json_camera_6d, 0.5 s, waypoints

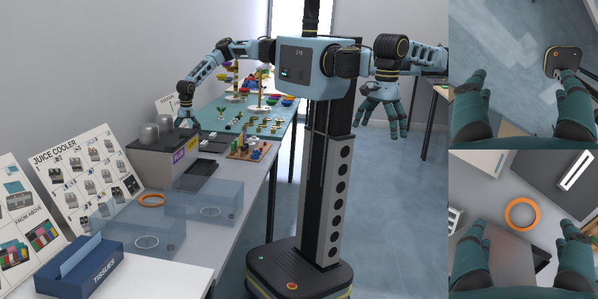R -182 -81 1913, -1 94 34, 95 -10 30, 112, tips 19 -66 131, 19 66 131, -19 66 131, -19 -66 131. L 432 -60 1104, -2 94 33, -50 -29 82, 112, tips 19 66 131, 19 -66 131, -19 -66 131, -19 66 131. Base. Camera 677, 2 -94 -33
{"right": {"position": [-0.182, -0.081, 1.913], "rotation": [-0.311, -0.328, 0.892, 0.950, -0.095, 0.296], "gripper": 0.112, "thumb": [0.019, -0.066, 0.131], "index": [0.019, 0.066, 0.131], "middle": [-0.019, 0.066, 0.131], "ring": [-0.019, -0.066, 0.131]}, "left": {"position": [0.432, -0.060, 1.104], "rotation": [-0.868, 0.151, -0.472, -0.496, -0.294, 0.817], "gripper": 0.112, "thumb": [0.019, 0.066, 0.131], "index": [0.019, -0.066, 0.131], "middle": [-0.019, -0.066, 0.131], "ring": [-0.019, 0.066, 0.131]}, "base": [0.000, 0.000, 0.000]}

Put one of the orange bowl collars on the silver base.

{"right": {"position": [-0.184, 0.021, 1.943], "rotation": [-0.323, -0.320, 0.891, 0.946, -0.084, 0.312], "gripper": 0.112, "thumb": [0.019, -0.066, 0.131], "index": [0.019, 0.065, 0.131], "middle": [-0.019, 0.066, 0.131], "ring": [-0.019, -0.066, 0.131]}, "left": {"position": [0.432, -0.060, 1.103], "rotation": [-0.868, 0.151, -0.473, -0.496, -0.294, 0.817], "gripper": 0.112, "thumb": [0.019, 0.066, 0.131], "index": [0.019, -0.066, 0.131], "middle": [-0.019, -0.066, 0.131], "ring": [-0.019, 0.066, 0.131]}, "base": [0.000, 0.000, 0.000]}
